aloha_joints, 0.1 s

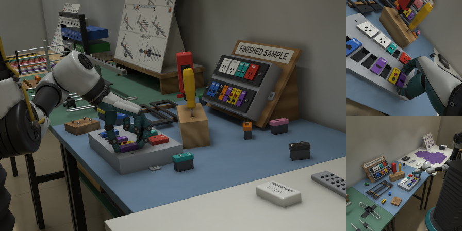R joints -10 7 108 -27 -83 62, 336 -356 56, -6 -3 -100, 49 -87 -1, 40, tips 15 18 124, 24 73 126, 6 74 125, -10 42 56, -22 42 51. Torso joints 443. Base. Camera -955 -647 455, 96 13 -25, 11 -99 -10
[-0.176, 0.122, 1.885, -0.474, -1.454, 1.074, 0.42, 0.015, 0.018, 0.124, 0.024, 0.073, 0.126, 0.006, 0.074, 0.125, -0.010, 0.042, 0.056, -0.022, 0.042, 0.051, 0.443, 0.000, 0.000, 0.000]

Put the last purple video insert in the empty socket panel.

[-0.176, 0.122, 1.882, -0.473, -1.451, 1.075, 0.27, 0.015, 0.023, 0.123, 0.023, 0.071, 0.125, 0.006, 0.072, 0.125, -0.011, 0.042, 0.056, -0.022, 0.042, 0.051, 0.443, 0.000, 0.000, 0.000]
